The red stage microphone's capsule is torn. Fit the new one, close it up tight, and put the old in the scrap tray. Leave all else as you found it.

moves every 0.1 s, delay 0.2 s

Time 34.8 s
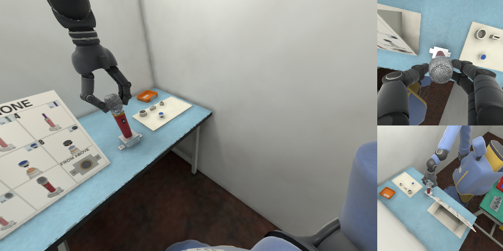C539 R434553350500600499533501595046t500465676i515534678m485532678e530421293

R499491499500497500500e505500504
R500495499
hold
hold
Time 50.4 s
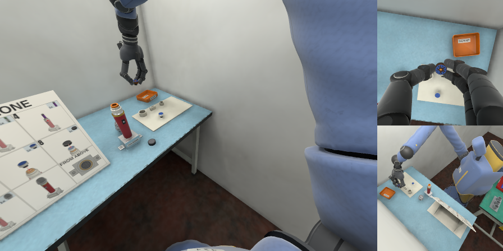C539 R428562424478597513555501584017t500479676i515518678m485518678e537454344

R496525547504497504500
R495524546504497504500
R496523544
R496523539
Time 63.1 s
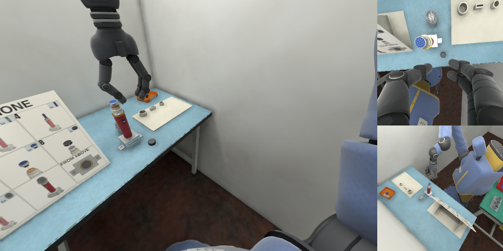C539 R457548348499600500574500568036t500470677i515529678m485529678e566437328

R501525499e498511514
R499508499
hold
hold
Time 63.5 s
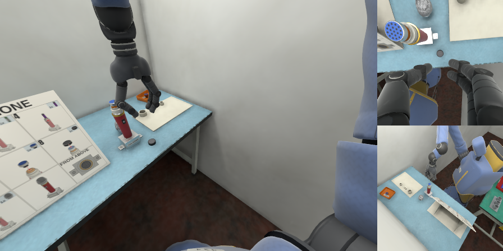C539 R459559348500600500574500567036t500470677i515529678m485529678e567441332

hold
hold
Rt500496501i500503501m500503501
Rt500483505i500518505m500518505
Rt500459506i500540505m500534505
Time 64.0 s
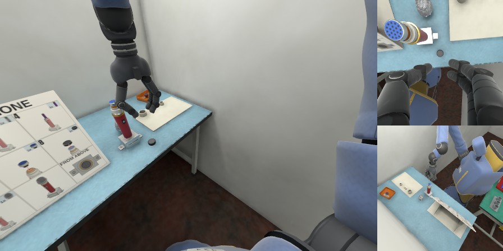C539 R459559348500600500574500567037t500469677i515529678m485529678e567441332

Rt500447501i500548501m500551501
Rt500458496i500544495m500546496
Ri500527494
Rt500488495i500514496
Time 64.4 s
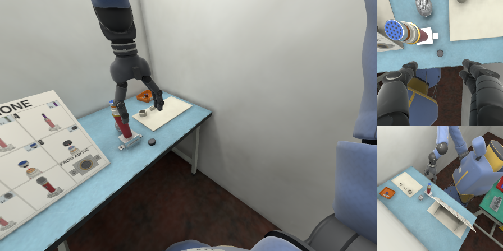C539 R459559348500600500574500567136t500418681i515577682m485578682e567441332

hold
hold
R499515499t500508500i500491500m500492500
R499531499t500513500i500488500m500488499
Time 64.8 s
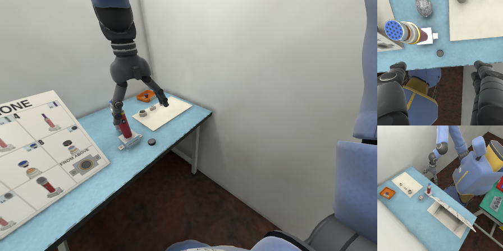C539 R459559348500600500574500567152t500407676i515590678m485590679e567441332

R499538500t500512500i500489500m500490499
R498534500t500510499i500490499m500490499e492515518
R499531498t500507500i500489500m500489500e492513515
R499528498t500507500i500489500m500488500
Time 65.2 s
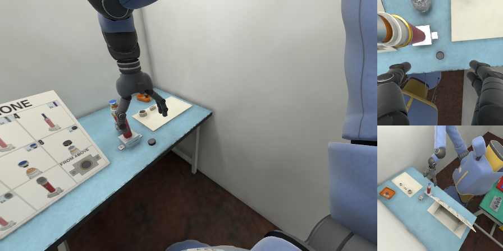C539 R459574348500600500574500567133t500421677i515577678m485577678e563447340

R499526499t500506500i500488500m500488500
R499524499t500507500i500489500m500488500
R499522499t500507500i500489500m500489500
R499519499t500508500i500495500m500495500
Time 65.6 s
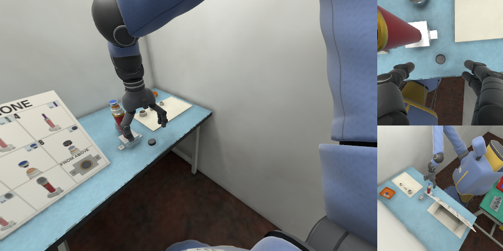C539 R459586348500600500574500567110t500430677i515562678m485562678e560453346

R499517499t500509500i500496500m500496500
R500515499t500509500
R500512499t500499500i500497500m500497500e497506505
R500509499t500505500i500491500m500492500
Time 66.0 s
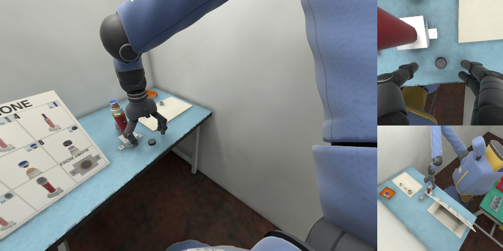C539 R459594347500600500574500567094t500440677i515556678m485556678e557457350

R499505499t500503500i500499500m500499500
R499501499t500508500i500496500m500496500
Rt500502500i500504500m500503500
Rm500503500
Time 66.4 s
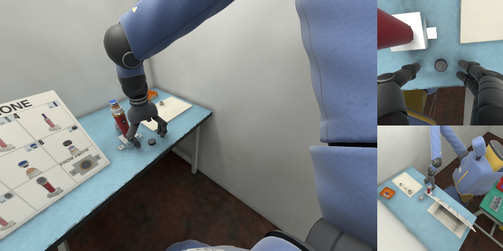C539 R459596347500600500574500567086t500444677i515552678m485552678e556458351

R500500499t500503500i500496500m500496500
R500505499t500512493i500488493m500488492
R500510499
R500511500t500511489i500488485m500488485
R500510500t500511487i500490487m500493491
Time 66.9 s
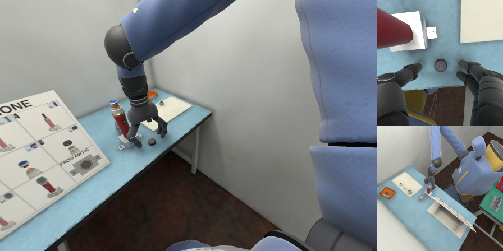C539 R459598347500600500574500567070t500452674i515545675m485544674e556459352

R500508499t500505493i500496493m500496493
R499506499t500501498i500497496m500496496
R499504499t500498500
R499503499t500500499m500498498
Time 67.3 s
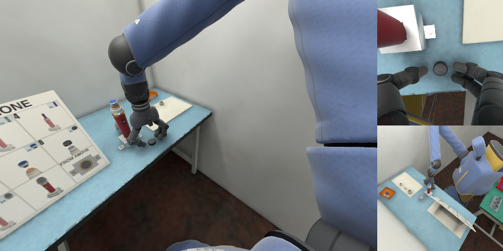C539 R459602348500600500574500567049t500464662i515534662m485535663e555462354

Rt500502496
Rt500501500i500499499m500499499
Rt500503500i500497499m500497499
Rt500505500i500496498m500496498
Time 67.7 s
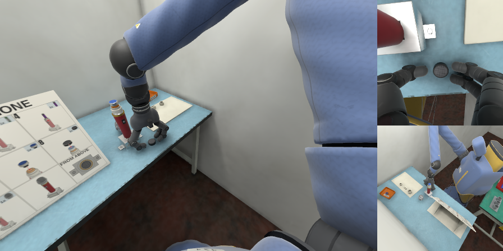C539 R459604348500600500574500567046t500463660i515533660m485532660e554462354

Rt500505498i500497500m500497500
R500499499i500496501m500496501
Rt500506499i500496501m500496501
Ri500496501m500496501
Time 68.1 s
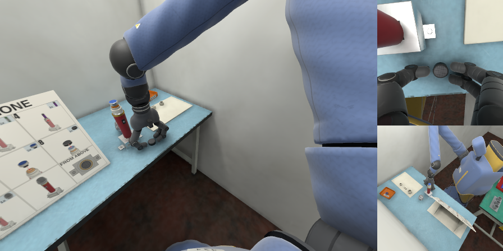C539 R459604348500600500574500567038t500468659i515529660m485529660e554462354

Ri500495500m500495500
R499499499500499500500t500503500i500495500m500495500
Rt500503500i500495500m500495500
Rt500503500i500495500m500495500
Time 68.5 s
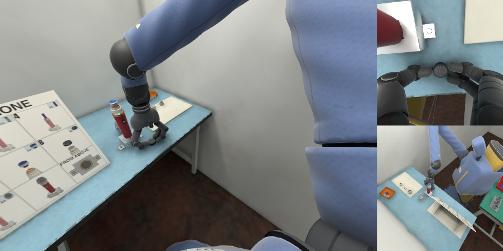C539 R459604348500600500574500568028t500473659i515524660m485523660e555462354

Rt500499500i500499500m500499500
R500499499t500501499i500498499m500499499
Rt500502498i500498498m500498498
Rt500504498i500496498m500497498
R499499499500499500500m500497499
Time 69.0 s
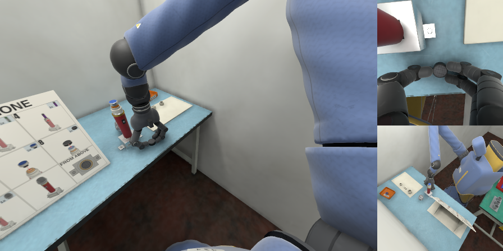C539 R459604348500600500573500568025t500473659i515522660m485521660e555462354

Ri500497499
hold
hold
hold
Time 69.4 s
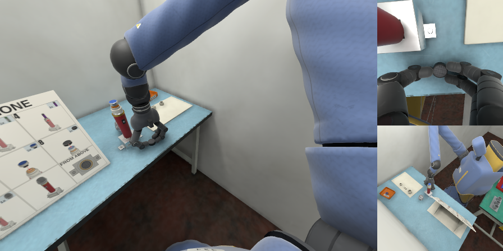C539 R459604348500600500573500569025t500474658i515522660m485521660e555462354

R499495499
R499490499
R500486499e503491493
R500482499e504490491
R499474500
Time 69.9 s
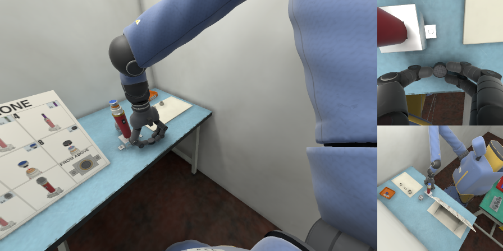C539 R459600347500600500573500568025t500474658i515522660m485521660e556460352

R499466502
R499458504
R499451506e511478479
R498447507e510477476
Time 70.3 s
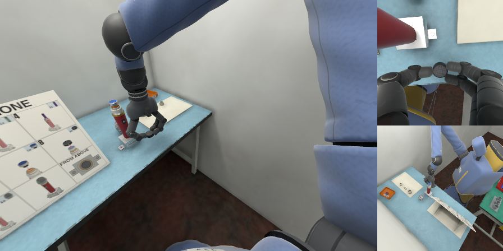C539 R459587349499600500573501569025t500474658i515522660m485521660e561453346

R498446507e508478476
R498447507e507480476
R497446507
R494447506
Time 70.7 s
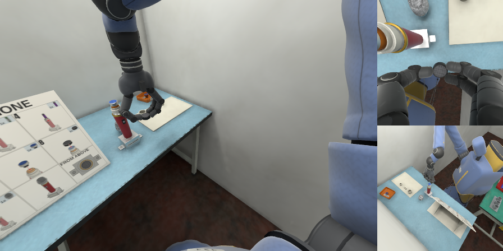C539 R459564352499600500573501569025t500474658i515522660m485521660e565443336

R488450504
R473464498
R458479492
R452494488e454497496
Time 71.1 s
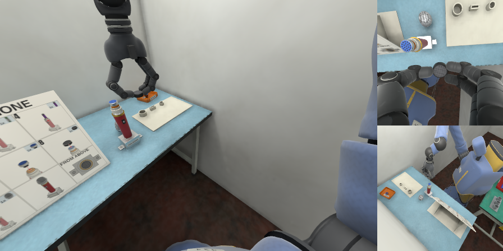C539 R453544354499600500573501569025t500474658i515522660m485521660e562436327

R455503487e458502499
R469513490
R483519494
R494514497
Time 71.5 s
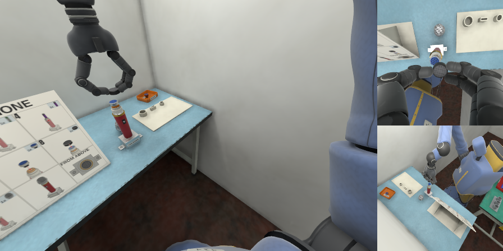C539 R436545350501600500573500569025t500474658i515522660m485521660e545436326

hold
hold
hold
R499503500
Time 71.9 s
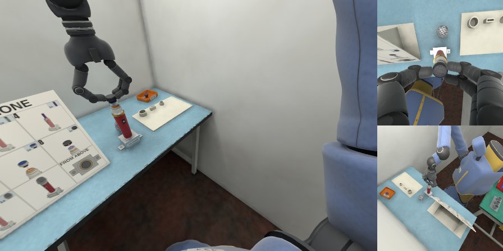C539 R434548349500600500573500569025t500474658i515522660m485521660e544438328

R500507500
R500508500
R500507499
R499506499
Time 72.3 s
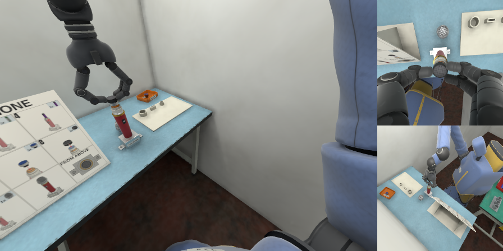C539 R434551350500600500573500569025t500474658i515522660m485521660e544439330

R499504499
hold
hold
R499500498
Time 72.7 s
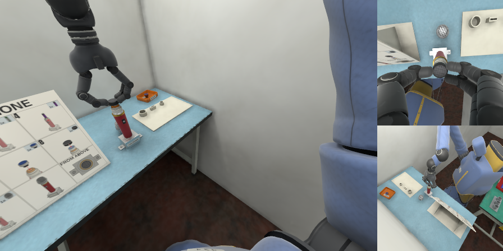C539 R434553350500600500573500569025t500474658i515522660m485521660e544440331

Rt500502500m500498499
Rt500501500i500499500m500499500
Rt500499500i500501500m500501500
Rt500498500i500502500m500502500
R500499499t500496500i500504500m500504500
R500496499t500495500i500505500m500505500
R499492499t500493500i500509500m500510500
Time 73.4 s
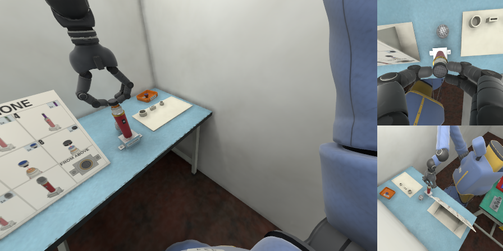C539 R434553349500600500573500569028t500472659i515523660m485522660e544440331

R499487499t500496500m500508500
R498485500
R493484505500498500500
R487485512500495499500
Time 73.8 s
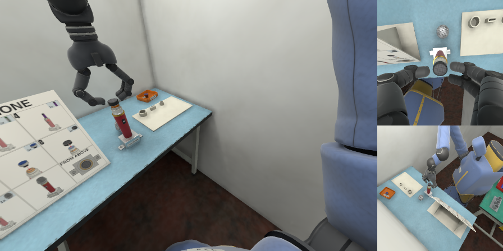C539 R434549350500600500573500569042t500466658i515531660m485531660e544438329

R478490523500493499500
R471497530500492500500
R470510532500492500500
R473521529501492500500
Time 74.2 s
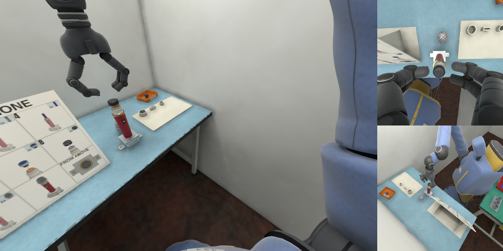C539 R427544357500600499567500574044t500466658i515532660m485532660e534438326

R482532519501494500500
R492535509501496501500
R498524502
hold
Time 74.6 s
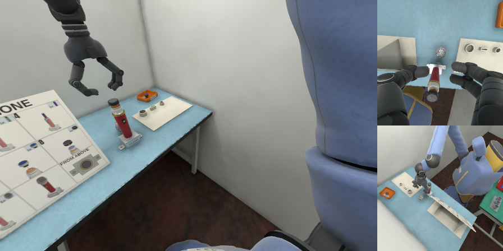C539 R418555368501600499559500581044t500466658i515532660m485532660e524445331

hold
R499499498
hold
hold
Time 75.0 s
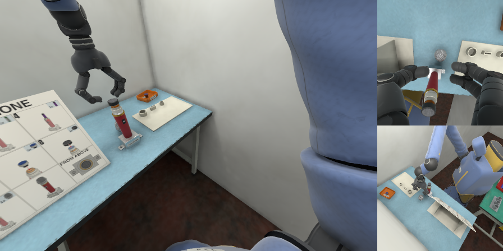C539 R418559368500600500558500581044t500466658i515532660m485532660e524446332

Rt500498502i500502502m500502502
Rt500486513i500514512m500515512
Rt500467520i500536519m500536519
Rt500456517i500544516m500544516
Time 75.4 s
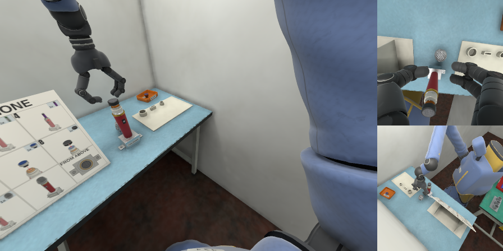C539 R418559368500600500558500581051t500462662i515536664m485536664e524446332

Rt500458506i500538507m500538507
hold
Rt500487497i500513498m500513498
hold
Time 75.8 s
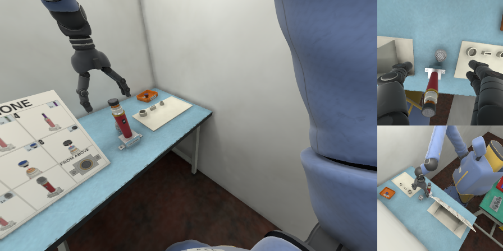C539 R418559368500600500558500581148t500413678i515584680m485584680e524446332

hold
R500515498t500508500i500492500m500492500
R500530498t500512500i500488500m500488500
R500534499t500512500i500489500m500489500
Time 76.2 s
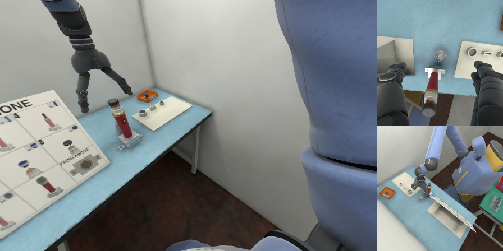C539 R418561368500600500558500581152t500410677i515588679m485588678e524447334

R500530499t500509499i500490499m500490499
R500526498t500506499i500490499m500489499e495511511
R500523498t500506500i500489500m500489500
R500520498t500506500i500490500m500495500
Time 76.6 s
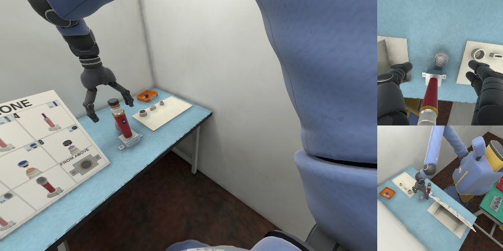C539 R418575368500600499558500581125t500425677i515572678m485572678e523453339

R500518499t500507500i500495500m500495500
R499515500t500508500i500496500m500495500
R499511499t500499500m500497500
R500505499t500505501i500491500m500492500
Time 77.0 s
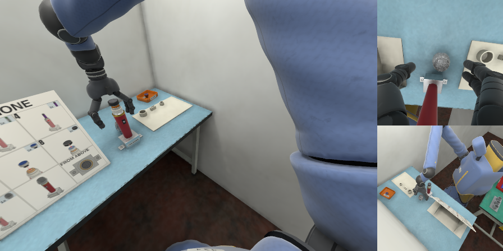C539 R418584368500600499559501581109t500432677i515564678m485565678e521456343

Rt500502500i500499500m500499500
Rt500505500i500497500m500496500
Rt500501499i500504500m500502500
R499501499t500502500i500496500m500496500
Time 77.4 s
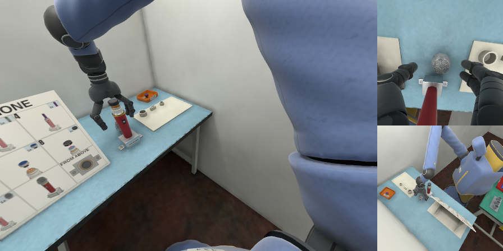C539 R418585368500600500559500581102t500436677i515560678m485561678e521457343

R499510499t500510500i500488500m500488500
R499519499t500512500i500488500
R500520500t500511500i500488500m500488500
R500515500t500507500i500495500m500495500
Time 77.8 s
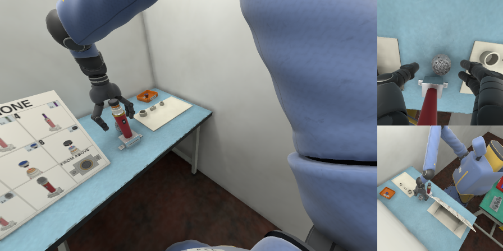C539 R418590368500600499558501581085t500444677i515551678m485552678e520460345

R500510499t500504500i500495500m500495500
R500506498t500504500
R499502499t500505500m500497500
R499500499t500502500i500498500
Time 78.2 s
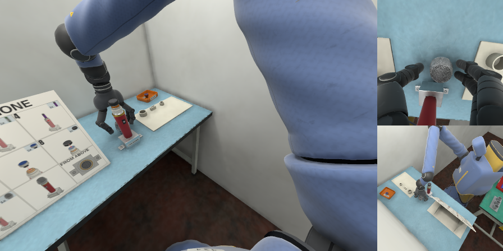C539 R418595368500600499558501581072t500451677i515545678m485545678e520462347

Rt500508499i500493499m500493499
Rt500503500i500498500m500498500
Rt500503500i500497500m500497500
Rt500505500i500495500m500496500
